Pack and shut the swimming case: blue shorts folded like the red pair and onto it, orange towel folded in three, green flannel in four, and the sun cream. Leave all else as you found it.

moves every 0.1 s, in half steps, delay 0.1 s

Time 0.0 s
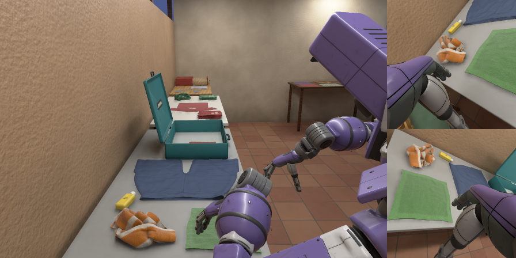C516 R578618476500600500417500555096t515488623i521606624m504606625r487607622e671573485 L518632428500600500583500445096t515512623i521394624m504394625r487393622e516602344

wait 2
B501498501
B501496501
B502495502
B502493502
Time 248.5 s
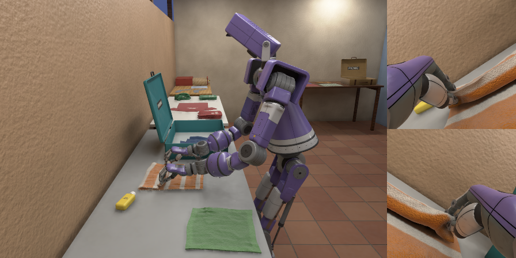C516 R460660630435576501424435501000t515547621i528553625m504557625r487550622e574614658 L458660572435576501576565498000t514459625i521449626m502451625r488453621e561608528

hold
hold
hold
R488472501e494496513 L491472500
R479446501e488492521 L480446499
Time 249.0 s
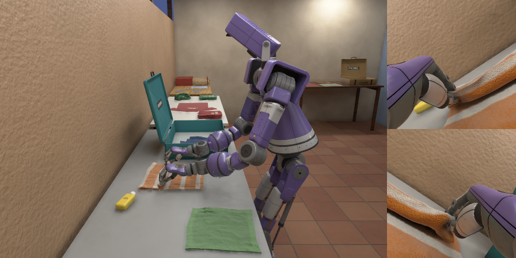C516 R460660630435576501424435501000t515547621i528553625m504557625r487550622e574614658 L458660572435576501576565498000t514459625i521449626m502451625r488453621e561608528

R470436501 L471434499
R467440499 L466438501
R462444501 L460444500e467478490
R457446501 L455446500
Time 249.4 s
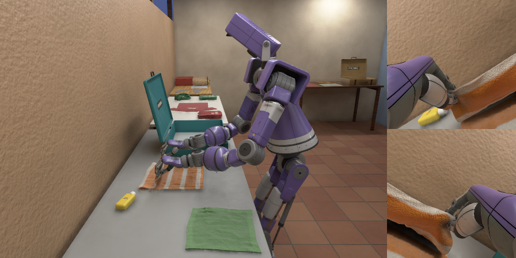C516 R454648630436576501424436501000t515547621i528553625m504557625r487550622e570612662 L453648572436576501576564498000t514459625i521449626m502451625r488453621e558605525

R451450500 L451450500
R448456501 L447456503
R445460502 L445462502
R442464500 L442464500
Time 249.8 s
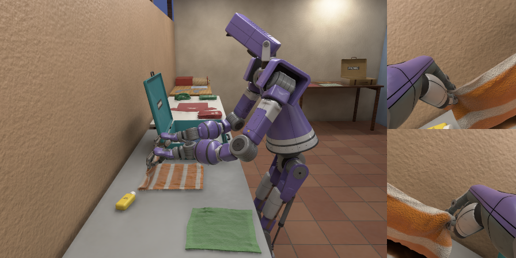C516 R445638630435576501424435501000t515547621i528553625m504557625r487550622e561608663 L444638572435576501576565498000t514459625i521449626m502451625r488453621e550601525

R437476500 L439476501
R435486501 L437486500
R432496502e441464466 L435494501e453470541
R435504501e442460456 L437502500
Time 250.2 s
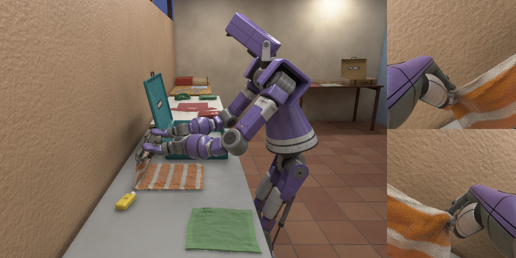C516 R430632631436576501424436501000t515547621i528553625m504557625r487550622e549602659 L429632573436576501576564498000t514459625i521449626m502451625r488453621e541596532

R446512500e450462451 L449508499
R458516499e456460454 L462510499
R469524500e456454458 L471514499
R482526500 L482518500
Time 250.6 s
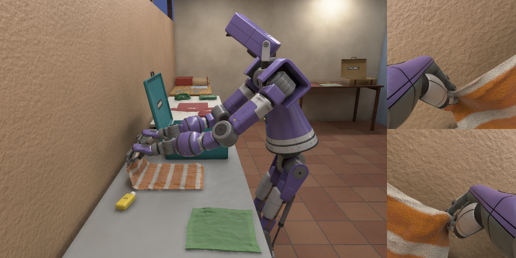C516 R418634631435576501424435501000t515547621i528553625m504557625r487550622e538593649 L418633573436576501576564498000t514459625i521449626m502451625r488453621e533590542

R497536496499500497500 L495522502
R505534498 L504522500
R513522502 L513516500
R522518500 L526514497
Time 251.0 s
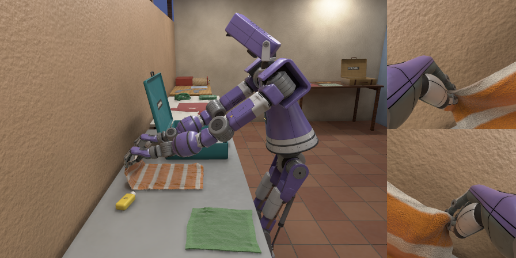C516 R417640631436577501423436501000t515547621i528553625m504557625r487550622e531585643 L416637573435576501576565498000t514459625i521449626m502451625r488453621e530587549

R531514500 L537508498
R534502503501500503500 L543502499
R538502505 L547502499
R539504502 L545504500
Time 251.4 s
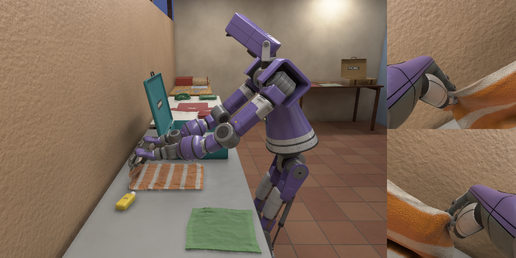C516 R422643631436577501423436502000t515547621i528553625m504557625r487550622e539595647 L423639573436576501576564499000t514459625i521449626m502451625r488453621e537594541

R542508501 L545510500
R542512501e542530527 L545512500
R541514498500500500500 L543516499
R540516500 L543520499
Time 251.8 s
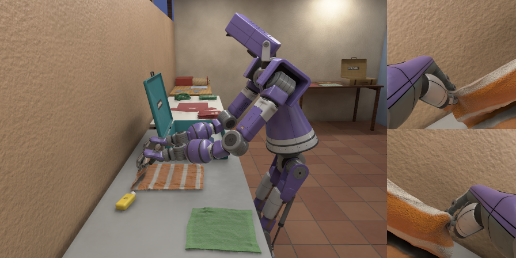C516 R431644631436576501424436501000t515547621i528553625m504557625r487550622e549603652 L433641572435576501576565499000t514459625i521449626m502451625r488453621e545599534

R538516499 L540522500
R536520500 L538524499
R533522501 L537526498
R533524501 L536528500
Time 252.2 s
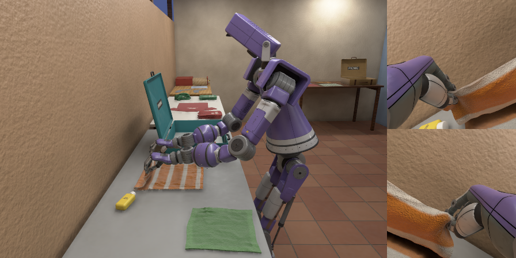C516 R439648630436577501423436501000t515547621i528553625m504557625r487550622e557608655 L442645572435576501576565498000t514459625i521449626m502451625r488453621e551604531

R531522500 L533530501
R531524500 L533532501e519508494
R534526499 L532534498
R534528499 L530534499
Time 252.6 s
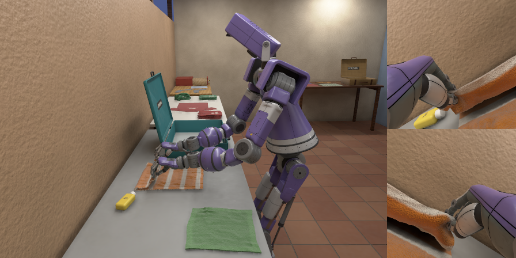C516 R447653630436577501423436502000t515547621i528553625m504557625r487550622e563611655 L449652572435576501576565498000t514459625i521449626m502451625r488453621e557606529

R534528499 L527536500
R531528500 L522534500
R518516500 L512520499
R506506501
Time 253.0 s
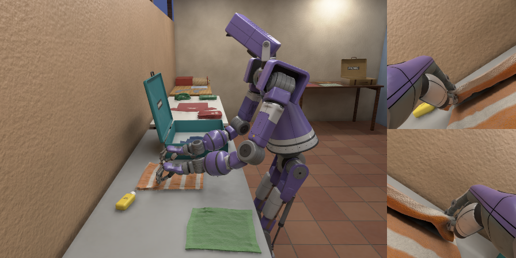C516 R454659630436576501424436502000t515547621i528553625m504557625r487550622e569613655 L455659572435576501576565498000t514459625i521449626m502451625r488453621e560608530

hold
hold
R511504501 L506502501
R521506499 L511504501
